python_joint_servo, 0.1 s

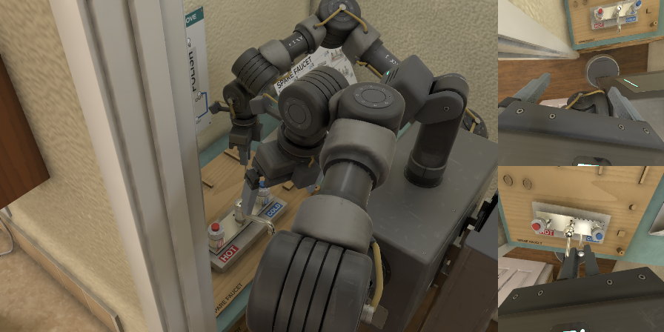R joints 118 2 -108 94 -72 28 158, 497 -26 265, -1 -1 -100, 39 -92 0, 13. L joints 14 143 68 131 -70 78 160, 196 244 553, 21 2 -98, -36 -93 -10, 110. Torso joints 754. Base. Camera -109 684 1129, 46 -55 -69, -77 -64 0
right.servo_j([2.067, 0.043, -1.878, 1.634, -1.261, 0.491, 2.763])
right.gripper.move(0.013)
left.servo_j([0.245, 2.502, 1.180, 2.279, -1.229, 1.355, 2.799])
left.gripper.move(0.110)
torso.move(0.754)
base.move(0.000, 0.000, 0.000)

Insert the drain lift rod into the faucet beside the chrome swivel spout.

right.servo_j([2.011, -0.055, -1.903, 1.496, -1.249, 0.470, 2.762])
right.gripper.move(0.008)
left.servo_j([0.243, 2.504, 1.182, 2.278, -1.226, 1.355, 2.803])
